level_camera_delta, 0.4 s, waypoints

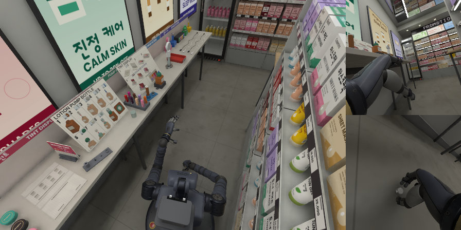R 94 1698 825, 0 100 0, -46 0 89, 37, tips 15 19 124, 23 72 125, 6 71 125, -10 40 66, -21 39 59. L 12 1066 917, 58 41 71, 5 85 -53, 96, tips 15 12 123, 21 -106 124, 4 -106 125, -13 -107 122, -28 -104 102. Base. Camera 1731, -2 72 69, 100 3 0

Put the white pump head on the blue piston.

R500514500500500500491t500503500i500500500m501500500r500501500l501500500 B500500500
